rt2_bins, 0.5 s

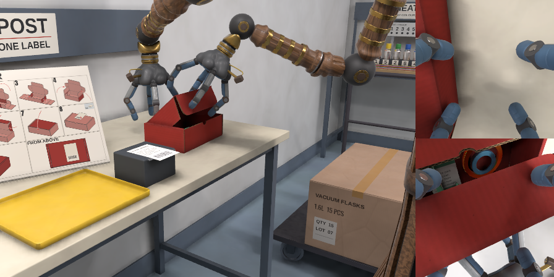R 672 -22 996, 45 35 -82, 65 49 57, 144, tips 0 -81 178, 86 -1 178, 0 83 179, -82 0 179. L 827 -6 924, -5 0 -100, 68 73 -3, 110, tips 0 65 179, 64 0 179, 0 -65 179, -64 0 179. Base. Camera -103 1083 1264, 52 -80 -29, -84 -54 0

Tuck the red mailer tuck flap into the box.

0 122 125 128 115 119 111 66 128 127 129 126 128 129 128 128 128 128 128 128 127 128 128 128 128 128 108 128 128 128 128 128 129 128 128 128 128 128 128 128 128 128
